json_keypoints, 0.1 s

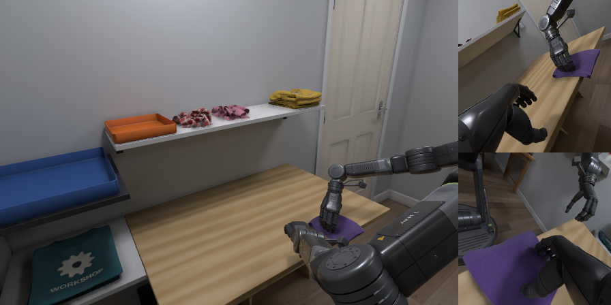R 475 7 797, 0 2 -100, -49 87 2, 72, tips 15 2 125, 21 90 126, 3 89 125, -13 85 122, -28 86 110. L 408 278 868, 29 -19 -94, -77 54 -35, 60, tips 15 -9 124, 21 -84 125, 4 -85 125, -12 -84 122, -28 -87 109. Base. Camera -99 839 1493, 81 -47 -35, -52 -86 -5
{"right": {"points": [475.3, 4.5, 917.2, 497.9, -33.6, 796.5, 452.6, 46.7, 797.9], "thumb": [14.7, 2.3, 124.5], "index": [21.0, 89.7, 125.5], "middle": [3.4, 89.5, 125.0], "ring": [-12.6, 84.7, 121.5], "little": [-27.5, 86.3, 109.5]}, "left": {"points": [373.7, 301.7, 980.5, 377.1, 300.2, 854.0, 438.6, 256.5, 881.7], "thumb": [15.2, -9.2, 124.2], "index": [21.3, -84.5, 125.2], "middle": [3.5, -84.5, 124.9], "ring": [-12.4, -84.3, 121.9], "little": [-27.8, -86.8, 109.4]}, "base": [0.0, 0.0, 0.000]}

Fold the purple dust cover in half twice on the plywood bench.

{"right": {"points": [475.2, 4.0, 914.8, 497.3, -33.8, 794.0, 452.1, 46.1, 795.6], "thumb": [15.3, 2.5, 124.6], "index": [21.1, 89.8, 125.5], "middle": [3.7, 89.3, 125.2], "ring": [-12.7, 85.2, 121.5]}, "left": {"points": [375.2, 301.8, 980.0, 378.6, 300.2, 853.5, 440.2, 256.6, 881.2], "thumb": [15.2, -9.3, 124.2], "index": [21.3, -84.6, 125.2], "middle": [3.6, -84.7, 124.9], "ring": [-12.4, -84.5, 121.9], "little": [-27.7, -86.6, 109.4]}}
